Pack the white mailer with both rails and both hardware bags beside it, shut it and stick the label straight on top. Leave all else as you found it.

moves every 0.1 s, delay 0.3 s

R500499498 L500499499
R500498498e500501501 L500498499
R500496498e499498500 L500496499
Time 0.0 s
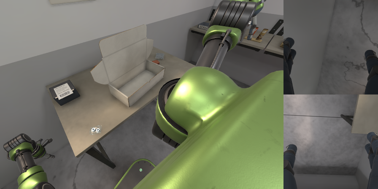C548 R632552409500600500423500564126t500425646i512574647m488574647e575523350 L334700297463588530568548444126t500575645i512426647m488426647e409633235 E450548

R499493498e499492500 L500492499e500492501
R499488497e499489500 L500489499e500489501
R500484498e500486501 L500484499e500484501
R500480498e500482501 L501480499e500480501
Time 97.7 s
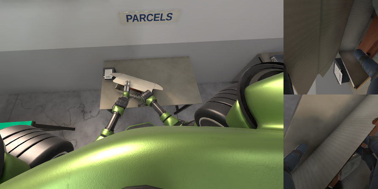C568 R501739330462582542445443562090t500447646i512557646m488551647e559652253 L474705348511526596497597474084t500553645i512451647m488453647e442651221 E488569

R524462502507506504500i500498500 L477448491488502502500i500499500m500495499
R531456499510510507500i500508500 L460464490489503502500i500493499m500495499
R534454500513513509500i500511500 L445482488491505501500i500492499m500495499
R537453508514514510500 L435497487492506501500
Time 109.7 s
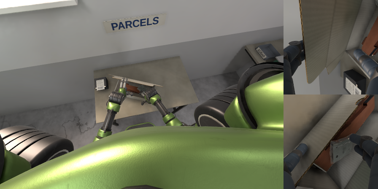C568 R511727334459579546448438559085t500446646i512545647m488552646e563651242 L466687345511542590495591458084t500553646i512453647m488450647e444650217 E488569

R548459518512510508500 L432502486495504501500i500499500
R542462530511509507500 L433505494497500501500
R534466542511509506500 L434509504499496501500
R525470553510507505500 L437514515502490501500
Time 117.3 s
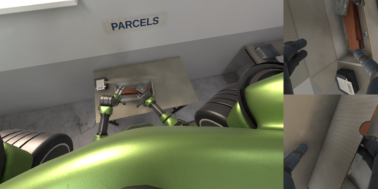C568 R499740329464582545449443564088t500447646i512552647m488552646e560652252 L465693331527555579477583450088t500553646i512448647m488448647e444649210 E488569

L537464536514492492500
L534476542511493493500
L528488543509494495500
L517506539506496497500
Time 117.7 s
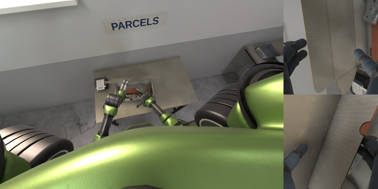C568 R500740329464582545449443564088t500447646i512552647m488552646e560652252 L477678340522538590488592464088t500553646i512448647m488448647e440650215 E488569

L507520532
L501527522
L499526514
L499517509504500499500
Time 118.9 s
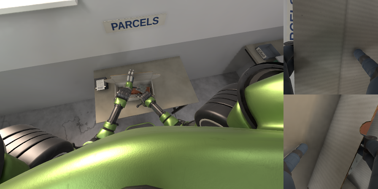C568 R499740329464582545449443564088t500447646i512553647m488552646e560652252 L484684366519502598500600498090t500554646i512448647m488447647e445652230 E488569

Ri500497500 L500508500504500499500t500499500m500504501
Li500505501m500507501
Ri500495500 L499504500501500500500i500506501m500509501
L499504501i500507501m500510501
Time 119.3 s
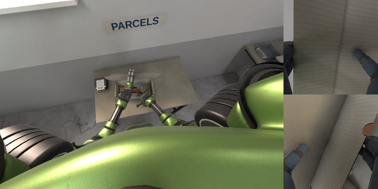C568 R499740330464582545449443564089t500447646i512555647m488552646e560652253 L484686367519490598502600510093t500553645i512443646m488442646e446652233 E488569

Ri500495500 Li500509501m500511501
Ri500495500 Lm500512502
Ri500494500 L499507501t500501500i500510501m500513502
L499512503i500510501m500513502
L500517504i500511502m500514502
Ri500494500 L499522505i500512502m500516502
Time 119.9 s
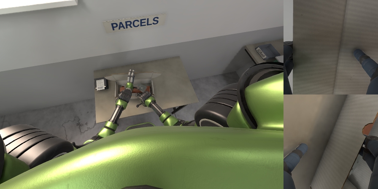C568 R499740330464582545449443564088t500447646i512553646m488552646e560652253 L484686367519490598502599510092t500553645i512444646m488443645e446652233 E488569

L499527505i500514502m500519502
L499532505i500517502m500522503
Ri500493500 L500531506i500518502m500523503
L501526506i500513501m500517502
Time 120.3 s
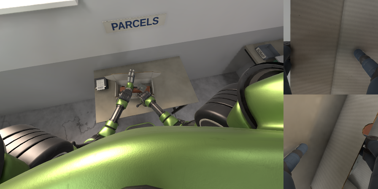C568 R499740330464582545449443564089t500447646i512554646m488552646e559652254 L485689369520488597502599511095t500553645i512441645m488440645e447653236 E488569

L501525504
Ri500495501 L501523503i500503500m500506500
L500520501i500503500m500506500
L500515500i500504500m500507500
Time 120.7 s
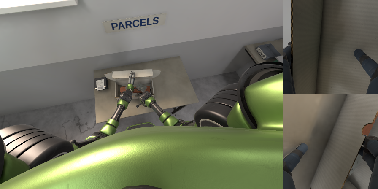C568 R499740329464582544449443564087t500447646i512551646m488552646e560652252 L485698370519489597502599511082t500553645i512454647m488455648e448652239 E488569

L500509500i500504500m500508500
hold
Ri500496501 Li500505500
hold
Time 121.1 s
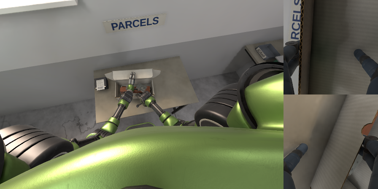C568 R499740329464582545449443564087t500447646i512551646m488552646e560652253 L485702371519488597503599512087t500553645i512450647m488448647e449652242 E488569

Li500505501m500511500
L500506499
L500506498498500501500
L500497496495501501500
Ri500496500 L500485492492502502500i500506500
L501472487488503503500m500513500
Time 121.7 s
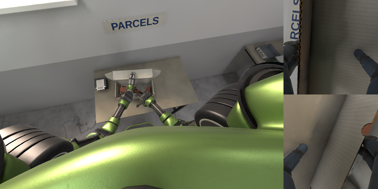C568 R499740329464582545449443564088t500447646i512552647m488552646e560652253 L485703371520488597503599512089t500553645i512447647m488446647e449652242 E488569

L501464480485503504500
L497467471481503504500m500508500
R501499498 L491474463479502505500i500498500m500502500
R502492503i500498500 L479482461478502505500i500496500m500498500
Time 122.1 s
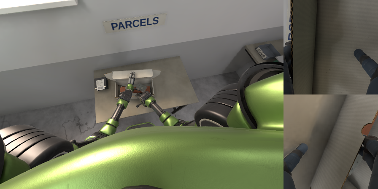C568 R499740329464582545449443564088t500447646i512552647m488552646e560652252 L485697368521497598500600503084t500553645i512451647m488453647e448652237 E488569

R505484508 L467487463479503505500i500495500m500493500
R514474511502502501500i500502500 L452492471482504505500m500491500
R525467510504504502500i500503500 L441495478485506504500m500492500
R540463506506507504500 L434497483487506504500
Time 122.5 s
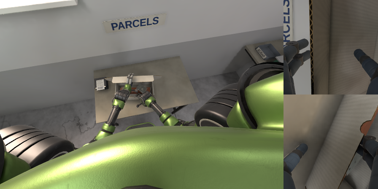C568 R500738330464582544449443564086t500447646i512549647m488552646e560652252 L479689356523524594494597476083t500553645i512450647m488456647e444652225 E488569

R551461503509509505500i500502500 L431497484488506504500
R558461501511510506500 L431498486489505504500
R560460501512511506500 L430498489490504503500
R559460505512512506500 L431501499492501502500
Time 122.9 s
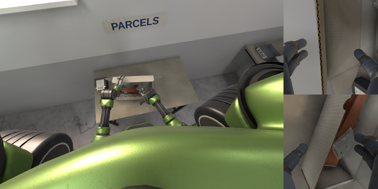C568 R511726333464578551455437564087t500447646i512551647m488552646e564651242 L458689350528540587487591462088t500553645i512448647m488449647e448651222 E488569

R558460510512512506500 L433504510495496501500
R553463522513511506500 L438509523499491500500
R547465535513510506500 L445511532502487499500
R538469548512508505500 L457510531504488499500
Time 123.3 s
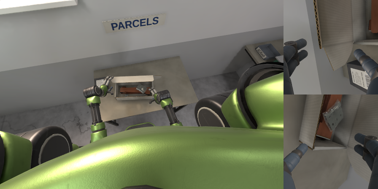C568 R531712336466568565468426560087t500447646i512551647m488552646e561647227 L435689349528549582484587454088t500553645i512448647m488448647e449652230 E488569

R531472556511507504500 L469507525503490500500
R526475561510506503500 L483504514502494500500
R523477560509506503500
R519481550508505503500
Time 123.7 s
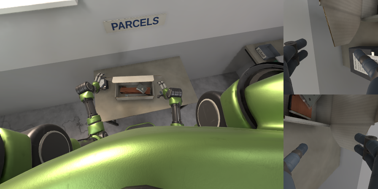C568 R546701350469555577479417551087t500447646i512551647m488552646e553648230 L419693359518546587491589455088t500553645i512448647m488448647e446652240 E488569

R514485537506504502500 L500499499
R508491521
hold
hold
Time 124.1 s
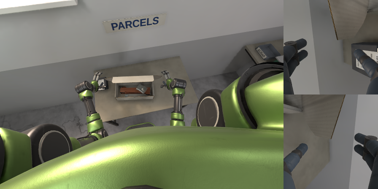C568 R552694368471547584485412544087t500447646i512551647m488552646e553651243 L416693361516546588492589455088t500553645i512448647m488448647e445652241 E488569

hold
hold
R501499502500501500500 L500499503
R501498505 L500498509500501500500
R500497509500502500500 L500497516
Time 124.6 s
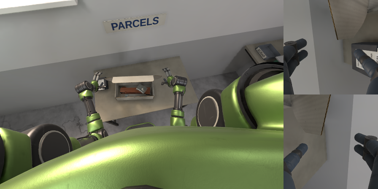C568 R553693371472546584485411543087t500447646i512551647m488552646e553652246 L416693361516546588492589455088t500553645i512448647m488448647e445652241 E488569

R497496513 L500496523500502500500
R493494523 L503493531
R489491531 L507491535
R487491530 L510491532
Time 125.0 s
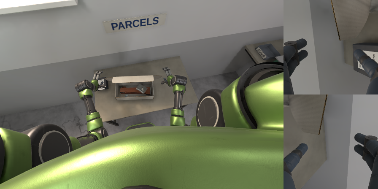C568 R553693373474546585486411544087t500447646i512551647m488552646e554652248 L416693365516546587492589455088t500553645i512448647m488448647e443652246 E488569

R488493521 L512493522
R489497503500499500500 L513496504
R488501487500497500500 L514500488500503500500
R486504474501492500500 L516504476501508500500
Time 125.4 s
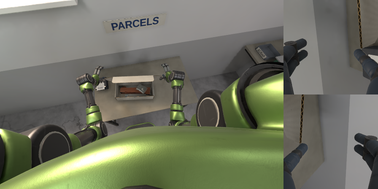C568 R549690382474546585486411544087t500447646i512551647m488552646e555652257 L418690375517546587491589455088t500553645i512448647m488448647e440650254 E488569

R483506469501487501500 L519506471501514500500
R477507468500482501500 L526508470500518500500t500499500
R473508469500479501500 L531508471500520499500
R473506474500480500500 L531506477500519500500
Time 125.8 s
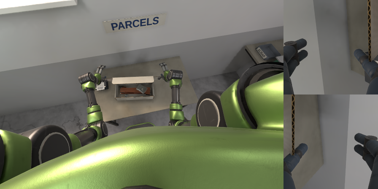C568 R545691378470546584484411543088t500447646i512551647m488552646e555652252 L423691372522546586489589456089t500554645i512448647m488448647e442651249 E488569

R474505480500483500500 L528505482500517500500
R476503487500487501500t500500499 L525503489500513500500
R478504492500490501500 L522504494500510499500
R480506495500493501500 L521506497500507499500
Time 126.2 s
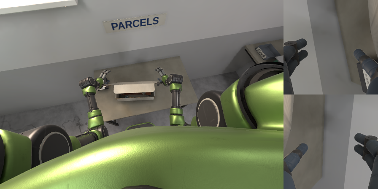C568 R536693369452546575475411538087t500447646i512551647m488552646e555652248 L433693364540546580479589459088t500553645i512448647m488448647e444652245 E488569

R482508496500495500500t500499500 L518508498500506499500
R488507497500497500500 L513506498
hold
L502501498t500500501
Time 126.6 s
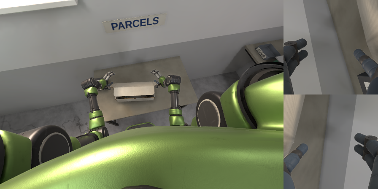C568 R528695366443546568471411535087t500447645i512551647m488552646e555652248 L441695362549546574475589462088t500553645i512448647m488448647e444652245 E488569

hold
hold
hold
L500499499
R505498500500500501500 L495498500
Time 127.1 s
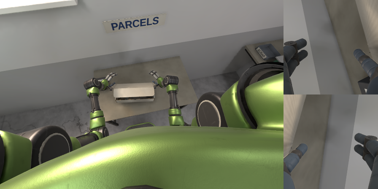C568 R526697366442546567470411535088t500447645i512551647m488552646e555652248 L443697361551546573474589462087t500553646i512448647m488448647e444652245 E488569

R515497503500501502500 L485497502500499499500t500501499
R526496506499501503500 L473496504499498497500
R536496508498502504500 L464496505498498495500
R544497506496503507500 L455497503497497493500
R553500502495504510500 L448499498496496490500
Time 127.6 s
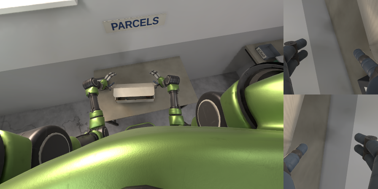C568 R530696367441545567472411535088t500447645i512551647m488552646e555652249 L439696362551545573476589462088t500553646i512448647m488448647e443652246 E488569

R554502495493506513500 L447502491494494486500
R548504487491508517500 L455504484493492482500
R537505479489510521500 L468506476491491478500
R525507471486512526500 L482507469489489473500
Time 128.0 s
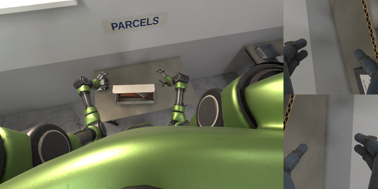C568 R546696368439543567483411541088t500447645i512551647m488552646e554652254 L423696362553543573487589457088t500554645i512448647m488448647e437650253 E488569

R514508469485513529500 L493507469487488470500
R505508474484513531500 L502507475486487468500
R497507482484513531500 L507507484486487468500
R491506491483513531500 L511506492486487468500
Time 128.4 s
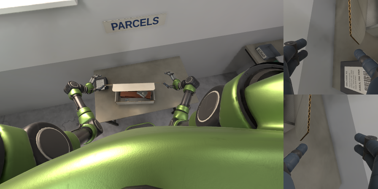C568 R557698360437536569513417555088t500447645i512551647m488552646e554652255 L415698353555535575519583447088t500554645i512448647m488448647e433650253 E488569

R488505495483513531500 L514505496487487468500
R486505497483513531500 L515505498487487468500
R486505496484513531500 L516505497487487468500
R485505496484513530500 L516504497487487468500
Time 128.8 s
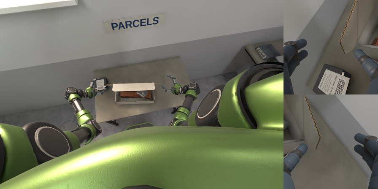C568 R555700356437527573549441564088t500447645i512551647m488552646e554652256 L418700350555527579555559441088t500554645i512448647m488448647e432649253 E488569

R485504496484513530500 L516504497487488468500
R485504496484513530500 L515504498487488468500
R488504497486512527500 L513504498488489472500
R490503498489509521500 L511503498491491478500
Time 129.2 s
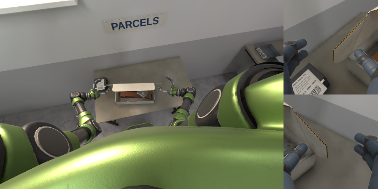C568 R549702355441520578574476562088t500447645i512551647m488552646e554652255 L423702349551519584580524446088t500554645i512448647m488448647e432649253 E488569

R494502498493506514500 L507501498494494485500
L504500499
hold
hold
